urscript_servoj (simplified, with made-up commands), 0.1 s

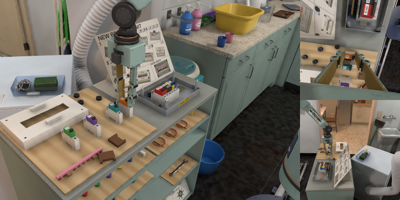R joints -30 42 99 0 38 120, 724 399 923, 0 0 -100, -100 0 0, 43. Torso joints 125. Base. Camera 85 1038 1511, 52 -65 -55, -75 -65 6
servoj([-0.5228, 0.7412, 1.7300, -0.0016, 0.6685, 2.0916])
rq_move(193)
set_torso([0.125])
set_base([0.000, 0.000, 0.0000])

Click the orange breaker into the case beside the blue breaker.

servoj([-0.4946, 0.6829, 1.7986, 0.0018, 0.6577, 2.0611])
rq_move(210)
set_base([0.000, 0.000, -0.0001])
